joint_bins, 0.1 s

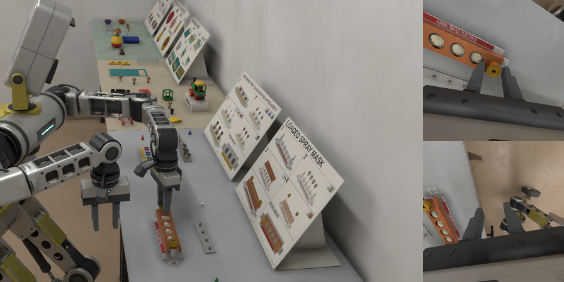R joints 114 63 -98 112 -75 99 111, 389 -276 122, 0 0 -100, -88 -48 0, 36. L joints 95 0 -88 66 -86 93 101, 484 -51 60, 0 -1 -100, -58 82 -1, 31. Torso joints 271. Base. Camera 771 -1322 864, -12 90 -41, 98 16 7

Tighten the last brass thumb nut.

128 128 128 128 128 128 128 84 129 128 127 128 129 127 170 73 128 128 128 128
